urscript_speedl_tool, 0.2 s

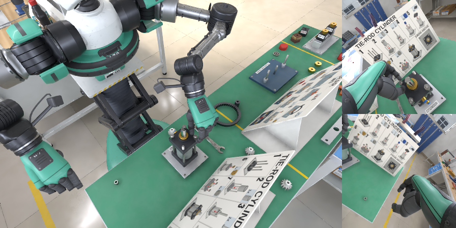R -295 519 196, -1 100 1, 71 2 -70, 21, tips 15 21 124, 15 72 125, 6 43 74, -10 40 66, -21 39 59. L 34 579 346, -12 99 -8, -50 1 87, 8, tips 17 -31 124, 16 -64 126, 7 -44 67, -10 -41 59, -22 -39 53. Base. Camera 733, -6 80 60, 100 8 0

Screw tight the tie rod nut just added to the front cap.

speedl(in_tool([0.000, 0.000, 0.000, 0.00, 0.00, 0.00]), a=5) # right
rq_move(198) # right
set_thumb([0.000, 0.000, 0.000]) # right
set_index([0.000, 0.000, 0.000]) # right
set_middle([0.000, 0.000, 0.000]) # right
set_ring([0.000, 0.000, 0.000]) # right
set_little([0.000, 0.000, 0.000]) # right
speedl(in_tool([0.005, 0.004, 0.001, 0.24, 0.02, -1.65]), a=5) # left
rq_move(232) # left
set_thumb([0.000, 0.000, 0.000]) # left
set_index([0.000, 0.000, 0.000]) # left
set_middle([-0.005, 0.002, 0.021]) # left
set_ring([0.000, 0.000, 0.019]) # left
set_little([0.000, 0.000, 0.000]) # left
set_base([0.000, 0.000, 0.00])
